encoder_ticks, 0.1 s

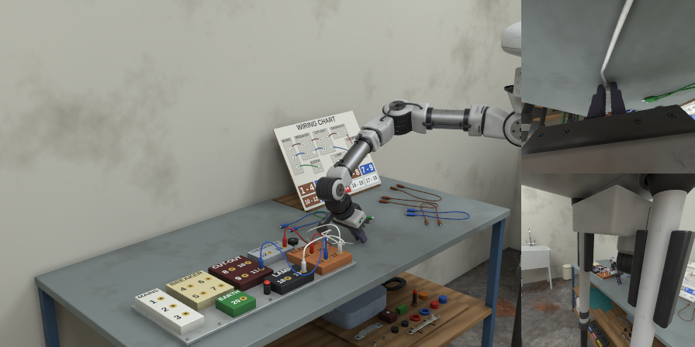R joints -17 92 -115 83 103 -100 12, 551 334 16, -5 -58 -81, 100 -8 -1, 10. Torso joints 670. Base. Camera -545 1742 772, 70 -65 -30, -68 -73 -2
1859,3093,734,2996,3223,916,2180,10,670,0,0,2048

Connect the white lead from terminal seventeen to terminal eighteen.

1862,3097,739,3002,3227,913,2181,0,670,0,0,2048
